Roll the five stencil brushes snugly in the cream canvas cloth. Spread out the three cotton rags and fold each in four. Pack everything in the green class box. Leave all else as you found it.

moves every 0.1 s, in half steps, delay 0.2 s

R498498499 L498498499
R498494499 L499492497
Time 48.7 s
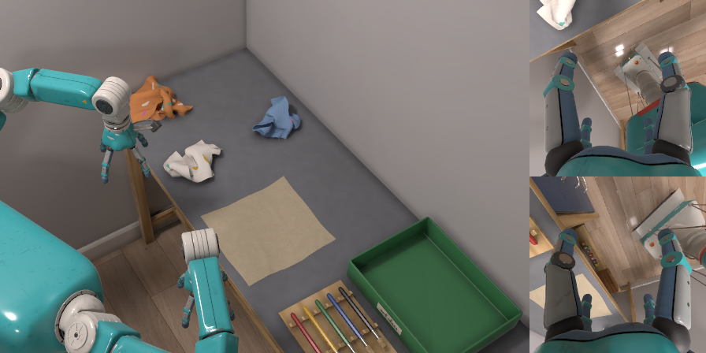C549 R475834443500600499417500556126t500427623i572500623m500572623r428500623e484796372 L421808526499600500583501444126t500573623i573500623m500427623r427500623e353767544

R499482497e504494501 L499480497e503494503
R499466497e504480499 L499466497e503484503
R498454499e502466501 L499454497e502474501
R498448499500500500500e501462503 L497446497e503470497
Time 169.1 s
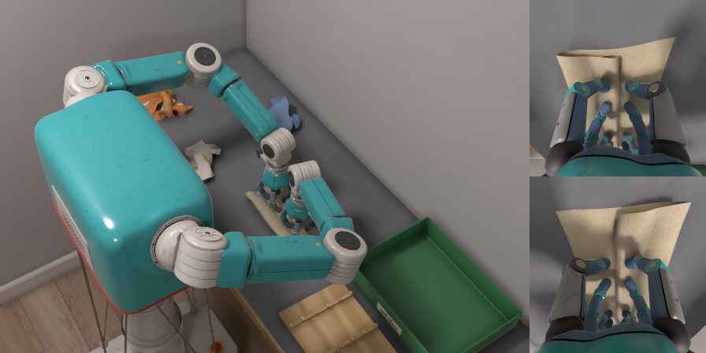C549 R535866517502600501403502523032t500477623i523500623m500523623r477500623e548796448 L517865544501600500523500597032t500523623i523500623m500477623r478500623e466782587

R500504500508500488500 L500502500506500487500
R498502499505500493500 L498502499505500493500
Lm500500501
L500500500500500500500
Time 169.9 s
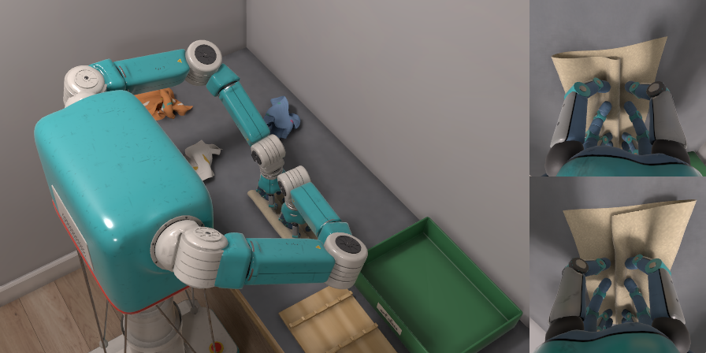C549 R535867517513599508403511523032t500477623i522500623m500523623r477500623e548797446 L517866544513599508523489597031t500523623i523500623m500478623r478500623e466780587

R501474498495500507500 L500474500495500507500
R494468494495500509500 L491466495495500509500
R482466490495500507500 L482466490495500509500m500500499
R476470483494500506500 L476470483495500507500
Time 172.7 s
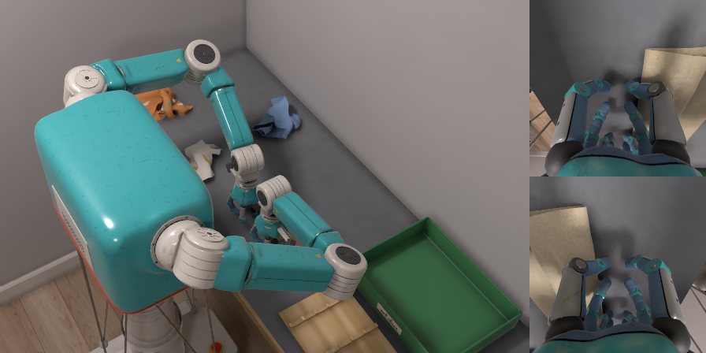C549 R514867503498600498403498523032t500477623i523500623m500523624r477500623e548801442 L496866530498600498523502597032t500523623i522500623m500477623r478500623e465782588

R511488506 L511488506
R510488508 L508488507
R510488508 L510488508
R510490508e505488504 L510490508
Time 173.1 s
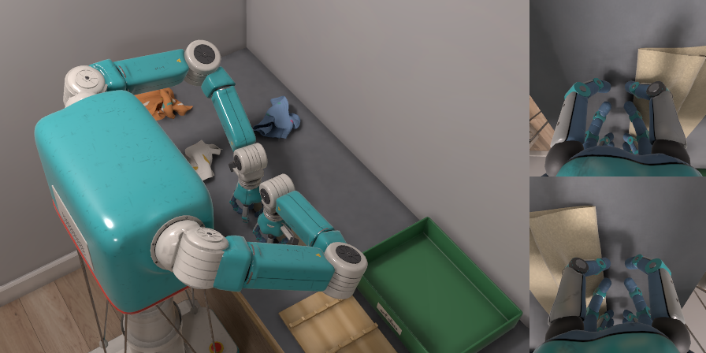C549 R516867505498600498403498523032t500477623i523500623m500523624r477500623e548800442 L498866531497600498523503597032t500523623i522500623m500477623r478500623e465781588

R511490506 L510490508
R511490506 L510490508
R510492508 L513492506
R512494508 L513492506
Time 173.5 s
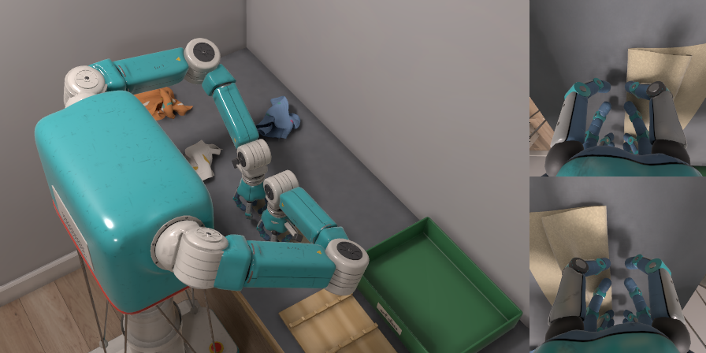C549 R519865506498600498403498523032t500477623i523500623m500523624r477500623e549798443 L500864533497600498523503597032t500523623i522500623m500477623r478500623e465780589

R512494508 L512494508
R510494508 L512494508
R510496508 L512496508
R512496508 L512496508
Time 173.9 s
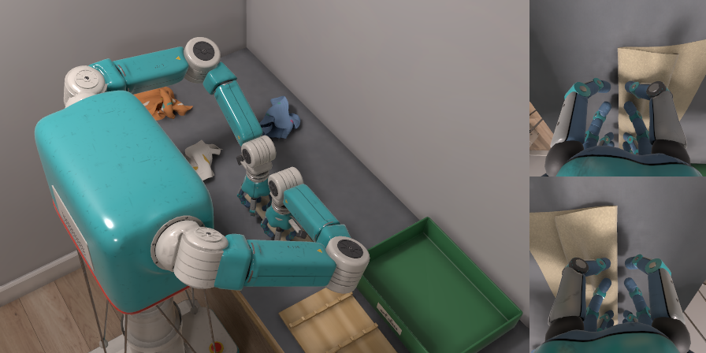C549 R522864508498600498403498523032t500477623i523500623m500523624r477500623e549797444 L503863535498600498523503597032t500523623i522500623m500477623r478500623e465780589

R512496508 L510496508
R512496508 L512496508
R510496508 L512498508
R512498508 L511498506
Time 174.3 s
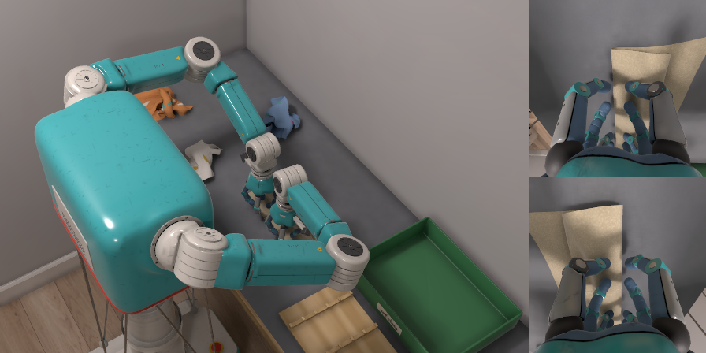C549 R525863510498600498403498523032t500477623i523500623m500523624r477500623e549797445 L506862537497600498523503597032t500523623i522500623m500477623r478500623e465780589

R512498508 L512498508
R512496508 L512496508
R510496508 L512496508
R510498508 L513496506
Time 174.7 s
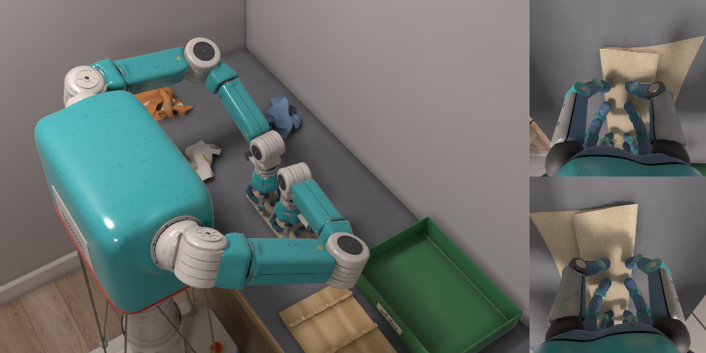C549 R527863512498600498403498523032t500477623i523500623m500523624r477500623e549796445 L509862539497600498523503597032t500523623i522500623m500477623r478500623e465780588

R512498508 L513498506
R512498508 L512498508
R512496508 L510498508
R511496506 L511496506
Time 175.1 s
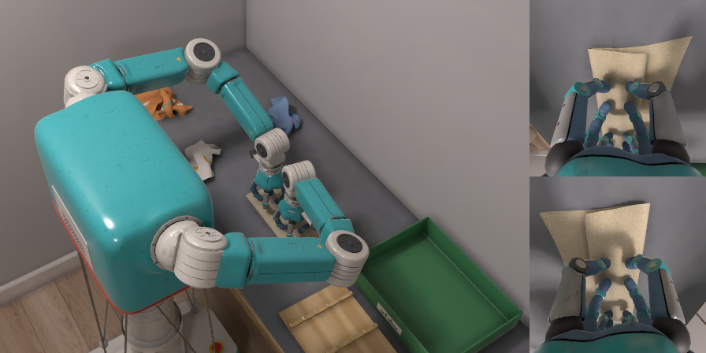C549 R530863514498600498403498523032t500477623i523500623m500523624r477500623e549796447 L512862541497600498523503597032t500523623i522500623m500477623r478500623e465780588

hold
R502498501 L502498501
hold
hold
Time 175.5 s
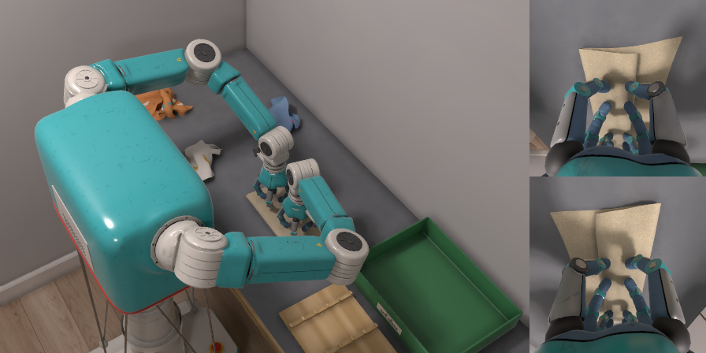C549 R532863515498600498403498523032t500477623i523500623m500523624r477500623e549796447 L514862542497600498523503597032t500523623i522500623m500477623r478500623e466780588

R496500499 L496500499501500498500
R495504496503500499500 L495504496
R493506495 L495506496501500498500
R495506496501500498500 L495504496503500497500
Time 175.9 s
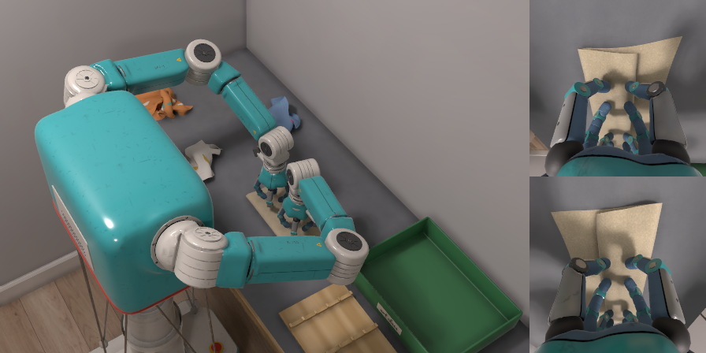C549 R533863515498600498403498523032t500477623i523500623m500523624r477500623e549796447 L514863542498600498523502597032t500523623i522500623m500477623r478500623e466781588

R495506496501500496500 L494504498
R495504496 L494504498
R495502496 L495502496501500498500
L497502497
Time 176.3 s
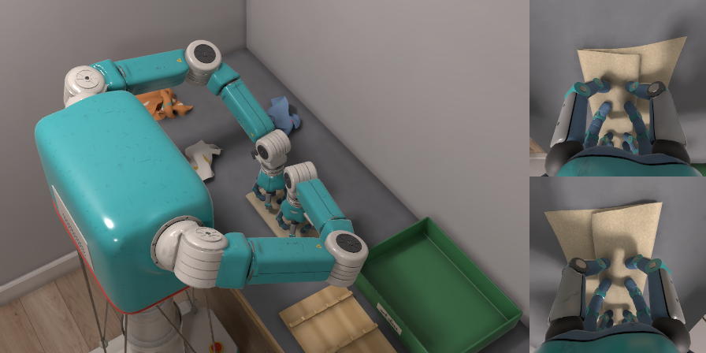C549 R532865515500600499403500523032t500478623i523500623m500523624r477500623e548797447 L513864542500600500523501597032t500523623i522500623m500477623r478500623e466781587

L498502499
Rt500499501m500500499
Lr499500500
R493502495r500500501 L493502495
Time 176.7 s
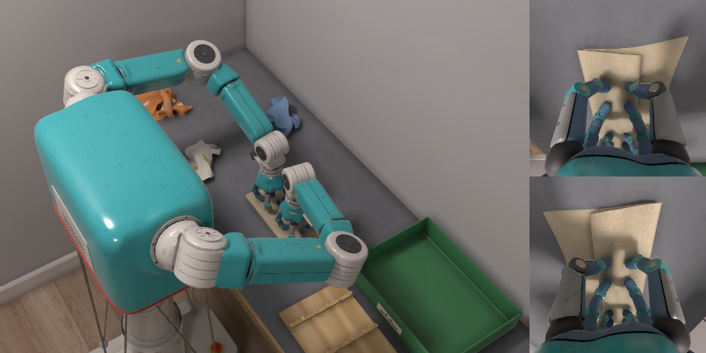C549 R531865514500600500403500523031t500478623i523500623m500522624r477500623e548797447 L513864541501600500523500597032t500522623i522500623m500477623r478500623e466781587

R488502492 L488502492
R485502488 L484502490
R485502488 L482502490
R487502489t500499501r500500499 L484502490
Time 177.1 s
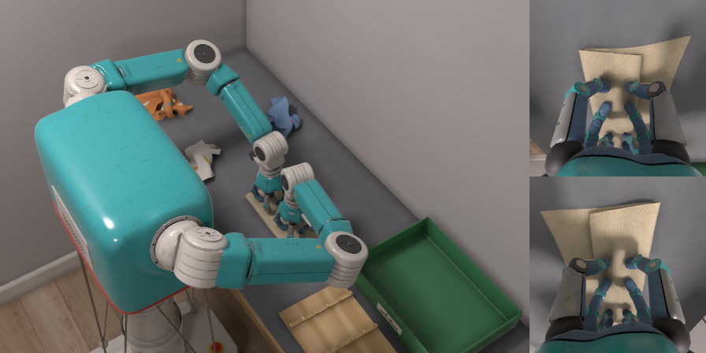C549 R530865514501600500403501523031t500477623i522500623m500522623r477500623e548797446 L512864541501600500523500597032t500522623i522500623m500477623r477500623e466781588

R485502488m500501501 L484502490t500501500i501500500
R485502488i502500501 L484502490
R485500488500500500500t500501499i502500501 L484500490i502500501r501500500
R486502487 L484500490
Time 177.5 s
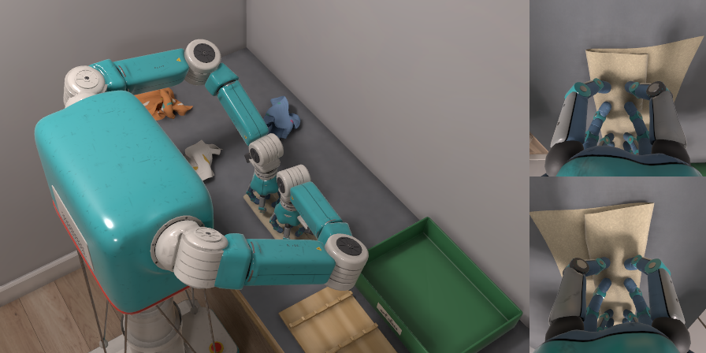C549 R527866512500600500403500523032t500477624i521500622m500522623r477500623e548798445 L509865539501600500523500597032t500523623i522500623m500477623r477500623e465781588

R486502487i503500501 L486500491
R483502488 L484500490
R483502488 L484500490t500500501i502500501
R485502488t500502500 L484500490
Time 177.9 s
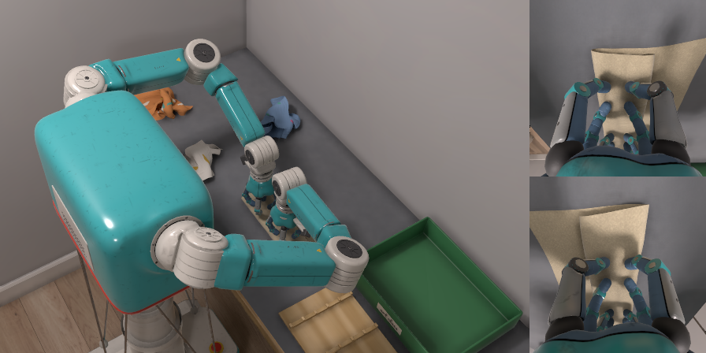C549 R525865510501600500403500523033t500476623i522500623m500523623r477500623e549798444 L506865537501600500523500597032t500523623i522500623m500477623r478500623e465781588

R485502488t500501500 L486500491
R485502488t500500501 L486500491
R485502488t500499500 L484500490e500496500
R485502488i502500501 L484502490e500496500
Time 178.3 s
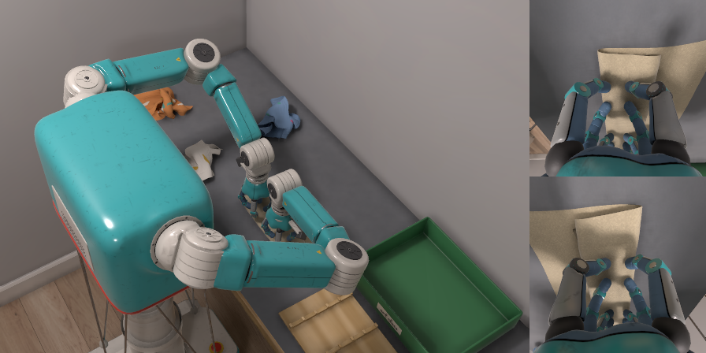C549 R522865508500600500403500523031t500478623i523500623m500522623r477500623e548799443 L503864535501600500523500597032t500523623i522500623m500477623r478500623e465781589

R489502490 L488502492i500500499
R494502494 L492500493
Ri499500500 Lt500501499
Rt500498501 Li499500500
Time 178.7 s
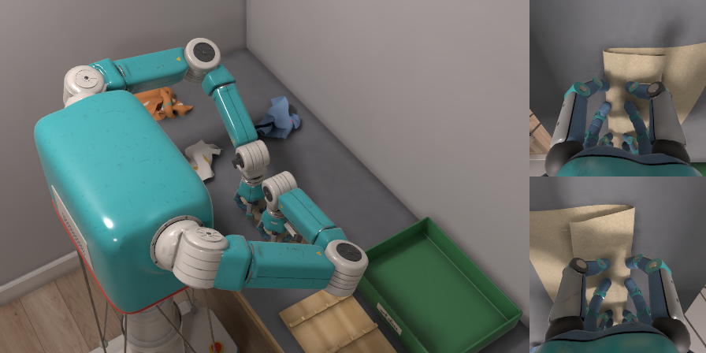C549 R519866506501600500403500523031t500478622i524500623m500523623r477500623e548799442 L501864533501600500523500597031t500522623i524500624m500477623r478500623e465780588

L498500499t500501500
hold
Lt500498500i496500499m500504499r504500499
Rt500498502 Lt500496499i493500498m500507498r508500498
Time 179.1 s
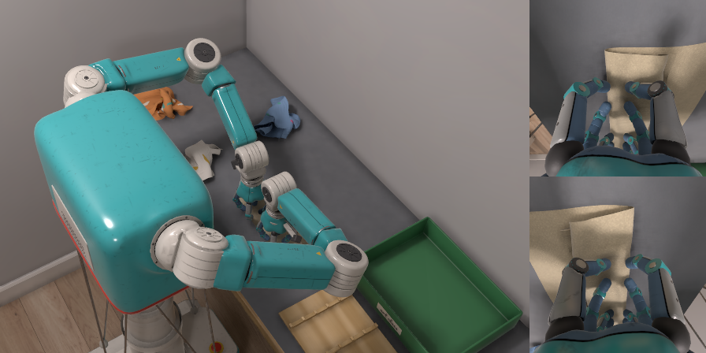C549 R519866506501600500403501523031t500478622i523500624m500523623r477500623e548799442 L500865533501600500523500597032t500523622i523500623m500477623r478500623e465780588

Lt500497499i495500498m500505498r506500498
Rt500497502 Lm500503499
Li500500501
Lt500500501i501500501m500499501r499500501
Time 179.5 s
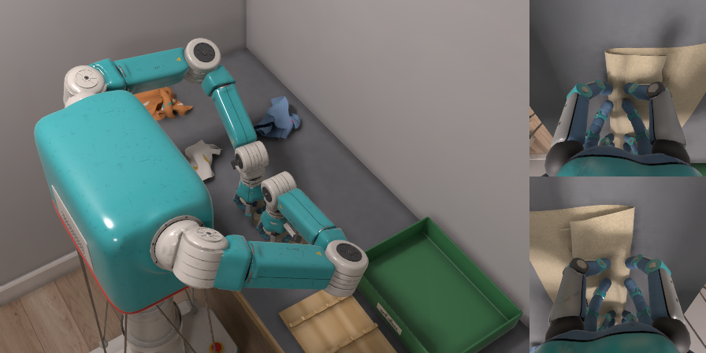C549 R519865506501600500403501523031t500478623i523500624m500523623r477500623e548799442 L500865533500600500523500597024t500520622i518500622m500482621r483500622e465780588

Lt500501501i502500501r498500501
hold
Lm500499501
Lr499500501
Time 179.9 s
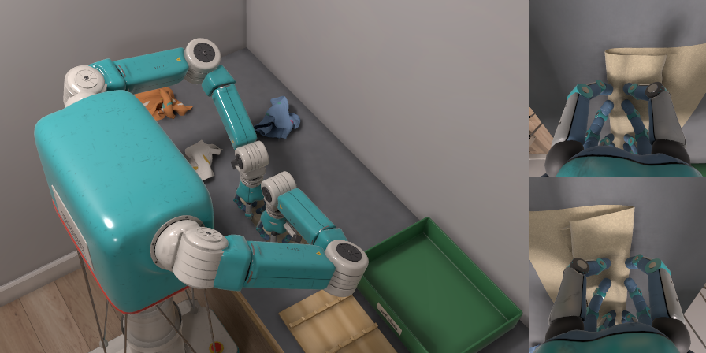C549 R519865506501600500403501523032t500477624i523500624m500523623r477500623e548799442 L500865533500600500523500597024t500520622i518500622m500482622r483500622e465780588

hold
R499496497t500498501 L500492500
R501488498t500498501 L502484501
R506486502t500498500 L507482505
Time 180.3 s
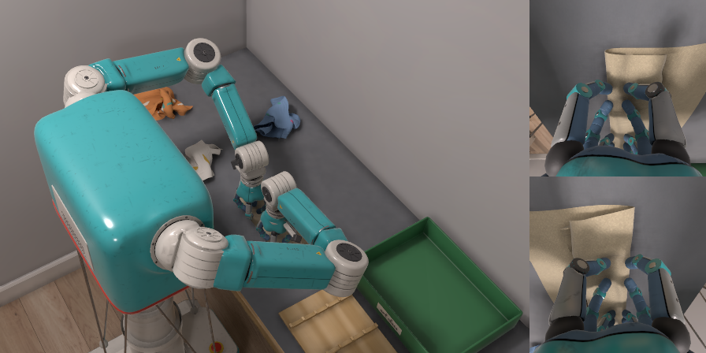C549 R519865506501600500403501523032t500477624i523500624m500523623r477500623e548799442 L500865533500600500523500597026t500520623i519500622m500481623r482500622e465780588

R512486508t500501499 L512488508t500503501i504500501m500496501r495500501
R515492512 L515492512
R517496512 L517496512r496500500
R518500510 L516500510i501500500
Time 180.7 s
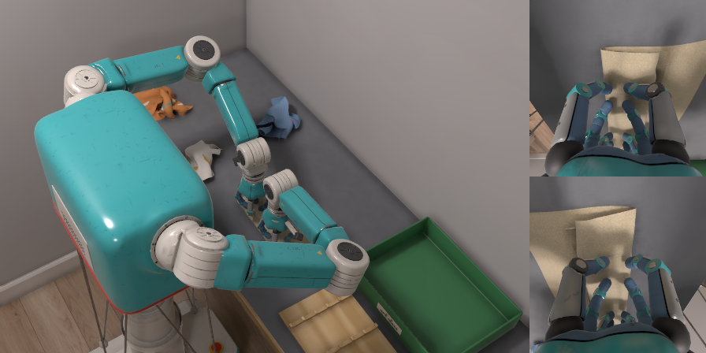C549 R520863507500600500403500523034t500476624i523500624m500523623r477500623e549798442 L502862534500600500523500597027t500521623i520500622m500480623r481500623e465779589

R516502510 L516504510
R512508508 L513508506
R506512506 L507512505
R501510503 L501510503
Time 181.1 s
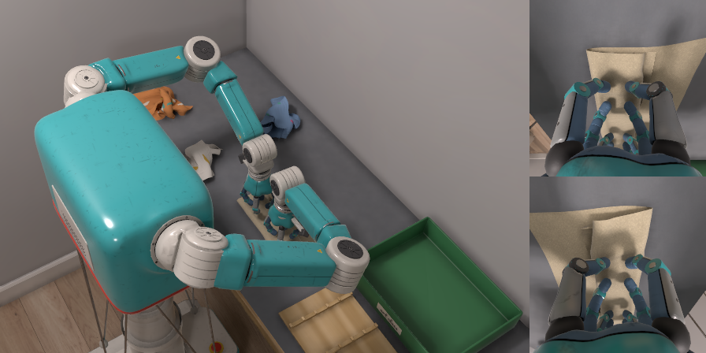C549 R524864509500600500403500523033t500477623i523500624m500523623r477500623e549797443 L505863537500600500523500597032t500523623i522500623m500477624r477500623e465779589

L500504500
hold
Lt500501500
hold
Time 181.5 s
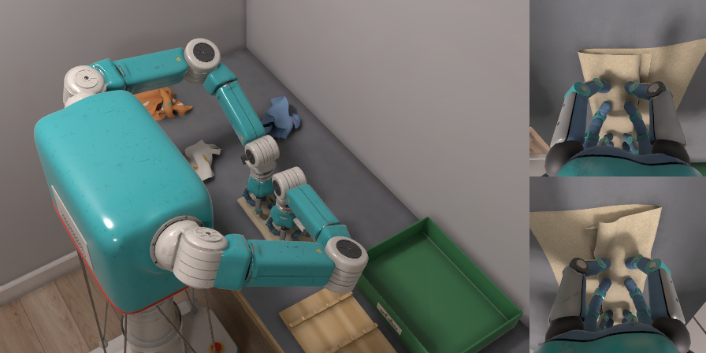C549 R525865510500600500403500523032t500478623i523500623m500523623r477500623e548798444 L507864537501600500523500597031t500522623i522500623m500477624r477500623e465780588

hold
R493502495 L493500495
R488502492 L488500492t500502501
R487502489 L486500491
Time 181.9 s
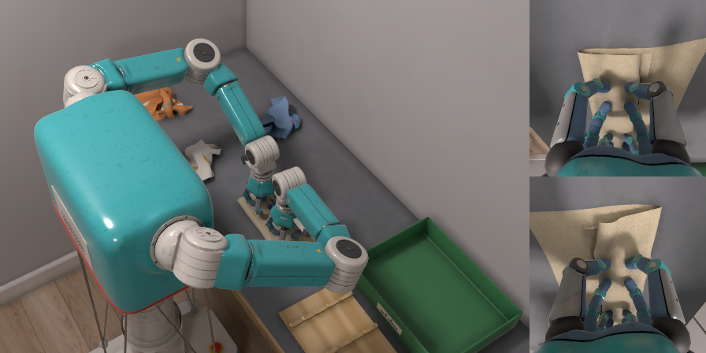C549 R525865510500600500403500523031t500478623i523500623m500523623r477500623e548798444 L507865537501600500523500597031t500522622i522500623m500477624r477500623e465780588

R485500488 L484500490
R485500488i501500500e501498496 L484500490
R485500488 L484500490m500499500
R483502488m500501500 L484500490t500499500i501500501
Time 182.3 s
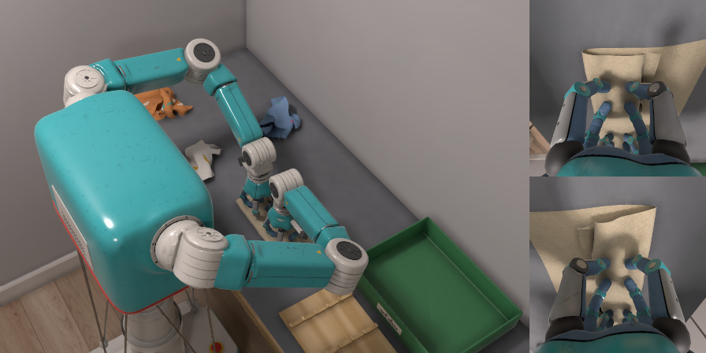C549 R523866509500600500403500523032t500477623i522500623m500522623r477500623e548799443 L504865536501600500523500597031t500523623i522500623m500478623r477500623e465780588

R483502488 L482500490
R485502488 L484500490
R487502489 L486500491i502500501
R485502488i502500500 L486500491
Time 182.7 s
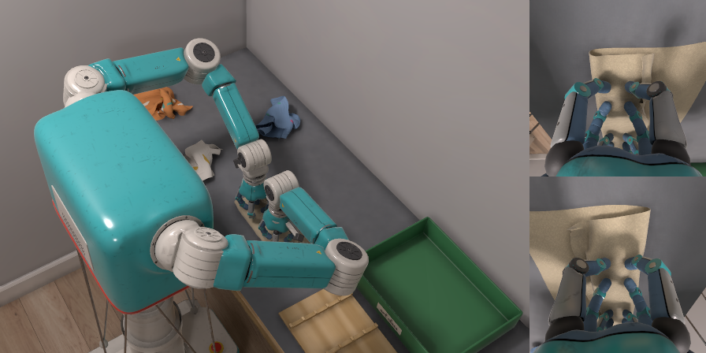C549 R520865507500600500403500523031t500478623i522500623m500522623r477500623e548798443 L501865534501600500523500597031t500522623i522500623m500478623r477500623e465780588

R485502488i501500500 L486500491t500501500i501500500
R485500488 L484500490
R485500488 L484500490
R485500488i501500501 L484500490
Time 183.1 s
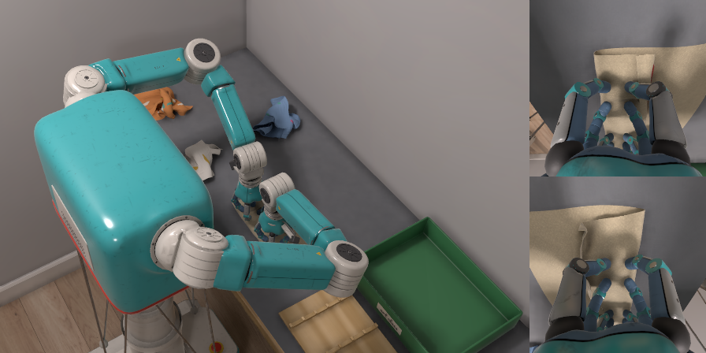C549 R517866505500600500403500523031t500478623i522500622m500523623r477500623e548799442 L499865532501600500523500597031t500522623i522500623m500478623r477500623e465780588

R487502489 L486500491
hold
R496502494i501500501 Li503500501
hold
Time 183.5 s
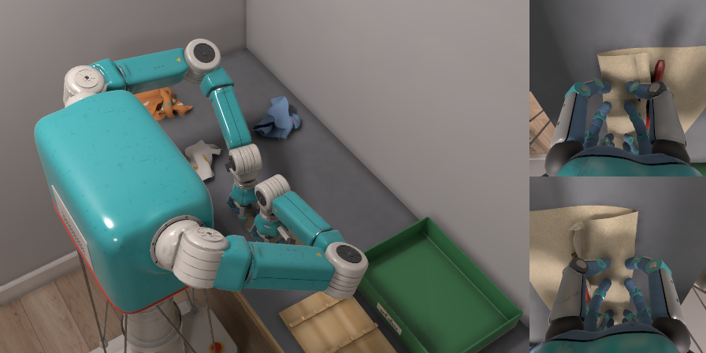C549 R514865503501600500403500523032t500477623i522500623m500523623r477500623e548800441 L496865530501600500523500597032t500523623i521500622m500478623r477500623e465781588

Ri501500501
Rt500498501 Li504500502
hold
hold
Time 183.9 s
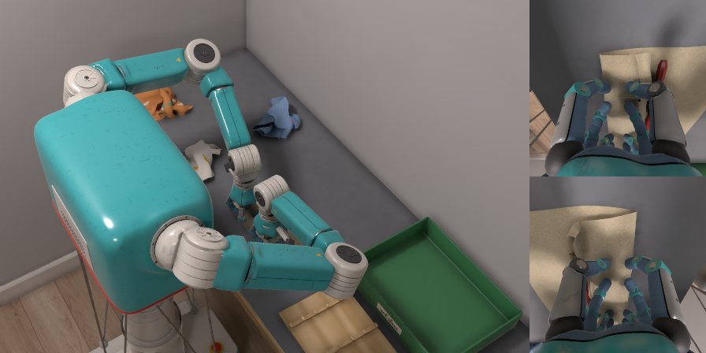C549 R514865503501600500403501523031t500478623i522500623m500523623r477500623e548800441 L495865530500600500523500597032t500523623i521500622m500477623r477500623e465781588

Li504500502
Ri502500501
Rt500497501 Li505500502
hold
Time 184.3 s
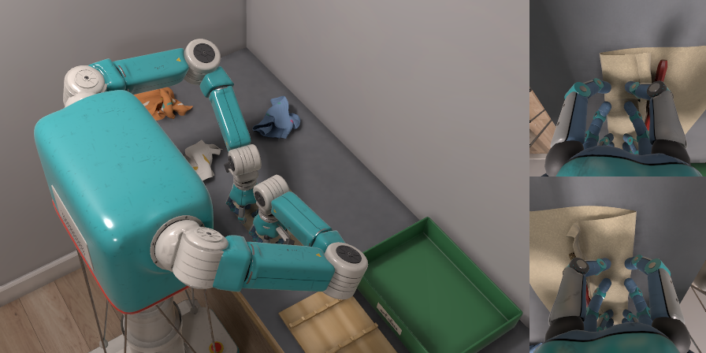C549 R514865503500600500403500523031t500478623i522500623m500523623r477500623e548800441 L495864530500600500523500597032t500523623i522500623m500477623r477500623e465781588

hold
hold
R501500498 L498500499
R501492498i503500501 L500492500i506500502
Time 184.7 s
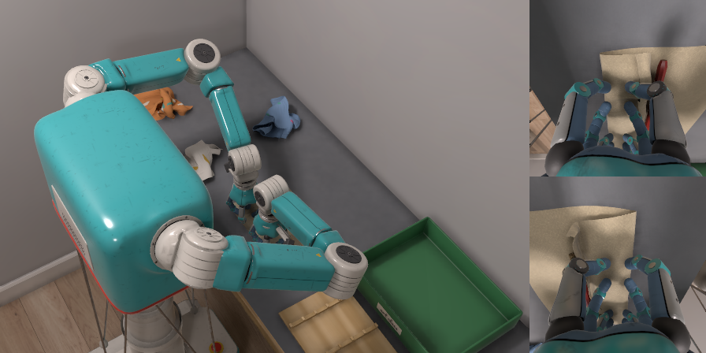C549 R514865503500600500403500523032t500478623i522500623m500523623r477500623e548800441 L495864530500600500523500597032t500523623i522500623m500477623r477500623e465781588

R504480499t500498501 L501480503
R508466501500496500500t500501500i501500500 L506466506500504500500i502500501
R516458503500490500500i499500499 L509460511500508500500i497500499
R528464503500478500500 L515466524500516500500e496468511
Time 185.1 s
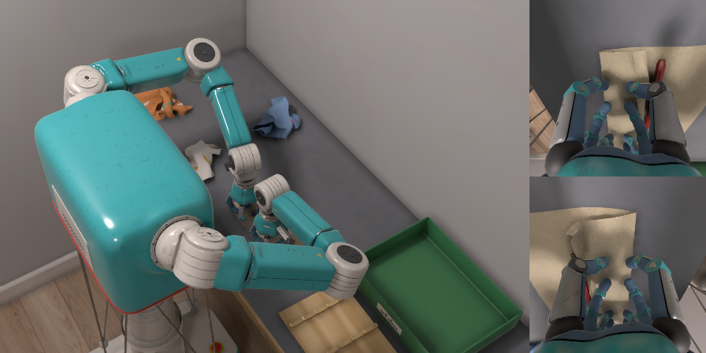C549 R515864503500600500403500523034t500475624i524500624m500523623r477500623e549799441 L496863530500600500523500597032t500523623i526500624m500477623r477500623e465780589

R539478503500470500500 L520476534500526500500i497500499e493472514
R544486502501466498500 L522484541500532500500e486482521
R544490502501466498500 L520488541500534500500
R543490504500466500500 L522490541501532498500
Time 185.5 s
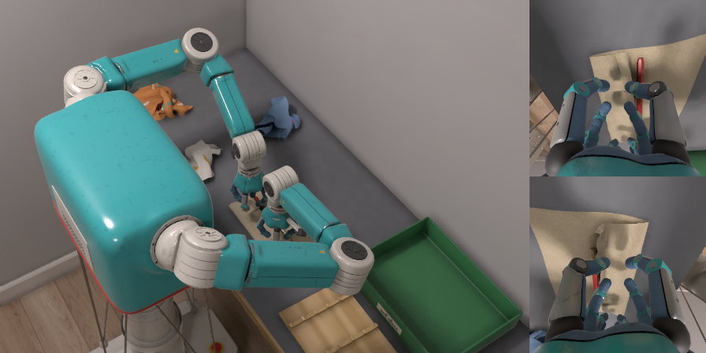C549 R520857504500600500400500509033t500477624i523500623m500523623r477500623e551793440 L499856535500600500535500594032t500523623i524500624m500477623r477500623e464773591

R544490502500466500500 L522490539501532498500
R543490504501466498500 L520490539500532500500
R543490504501466498500 L520490539500534500500
R544492502500464500500 L520490541501534498500
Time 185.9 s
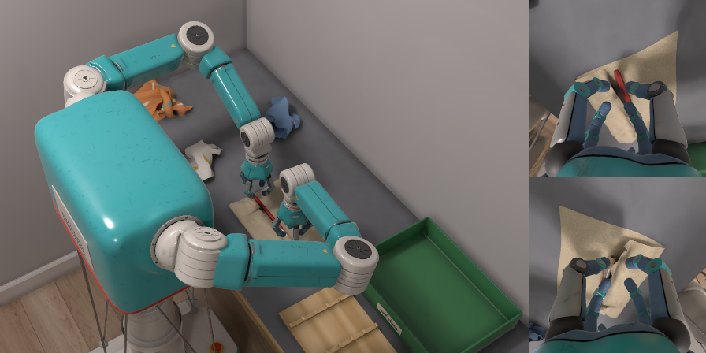C549 R530855504500600500401500483033t500477624i523500623m500523623r477500623e552789438 L504854544500600500556500583032t500523623i523500623m500477623r477500623e461772595

R542492502500466500500 L520490539501532498500
R535490502500470500500 L517492536502526501500
R531492502503474499500 L513492530502522501500
R523494502503480499500 L510494520501518498500
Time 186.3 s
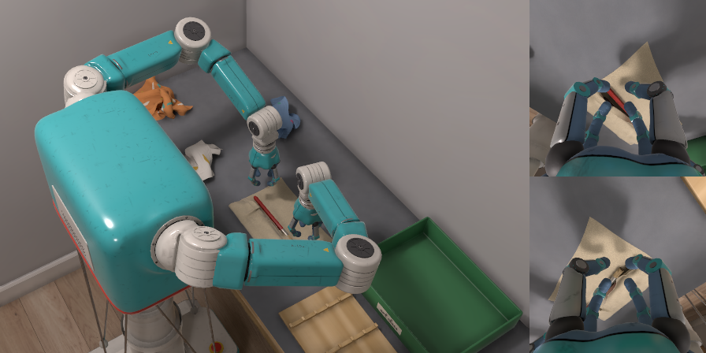C549 R540854505500600499409500459033t500477624i523500623m500523623r477500623e553786436 L508853553500600499575500566032t500523623i523500623m500477623r477500623e459771598

R515494499500488500500e502488501 L506494513501512498500
R506496500500494500500 L502496505500506500500
hold
R498498499
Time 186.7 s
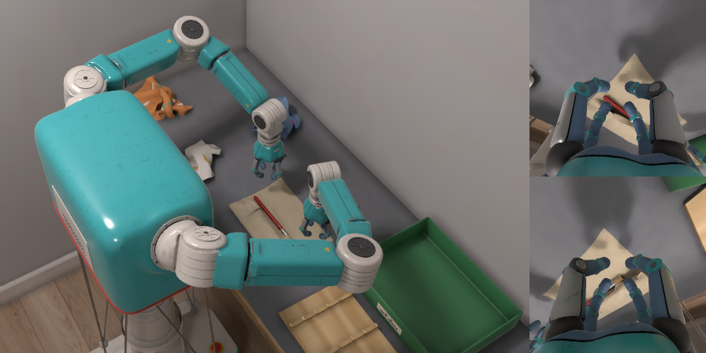C549 R545853505500600500416500446033t500477624i523500623m500523623r477500623e554783436 L511852558500600500583500556032t500523623i523500623m500477623r477500623e458770599

hold
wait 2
L490502499502500501500
L482506496504500501500
L476510496505500504500
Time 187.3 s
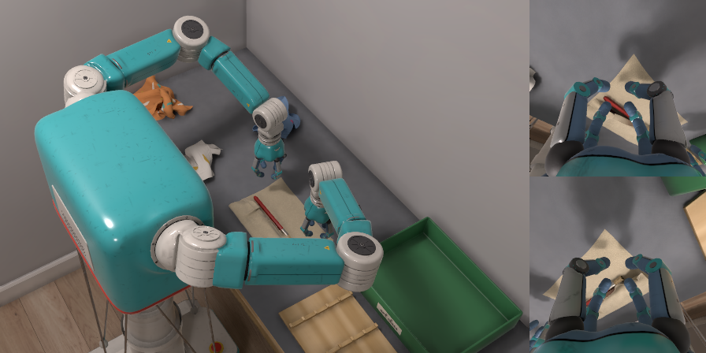C549 R546853505500600500417500445033t500477624i523500623m500523623r477500623e554783436 L511852558500600500583500555032t500523623i523500623m500477623r477500623e458770599

L474512495507500505500
L475514493507500505500
L473512493505500504500
L472512495505500504500
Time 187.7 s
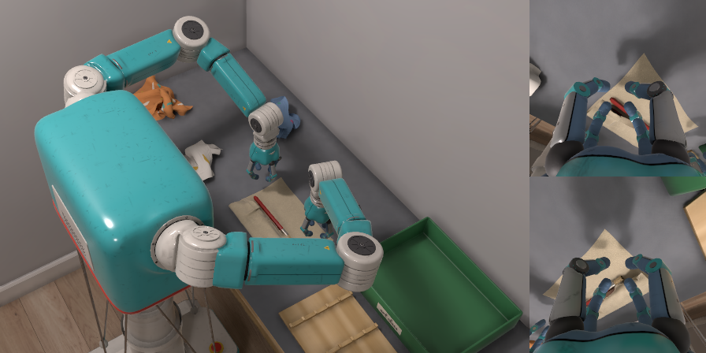C549 R546853506500600500416500445033t500477624i523500623m500523623r477500623e554783436 L507854557498600503583500555032t500523623i523500623m500477623r477500623e458771599

L474512495507500505500
L475512493507500505500
L475512493505500504500
L474514495505500504500
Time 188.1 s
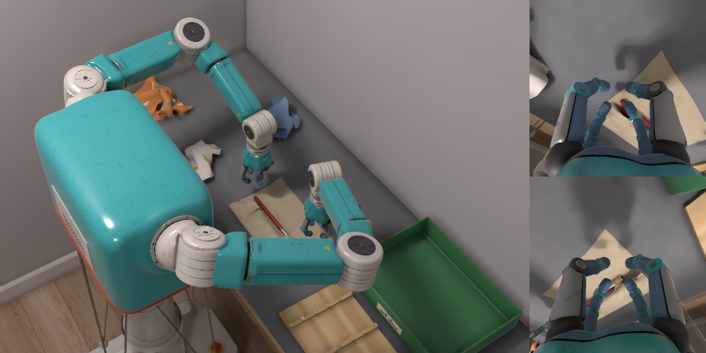C549 R546853506500600500416500445033t500477624i523500623m500523623r477500623e554783436 L501858557495600508583500555032t500523623i523500623m500477623r477500623e459772598

L479516495506500502500
L489522496
L497526497
L503520491
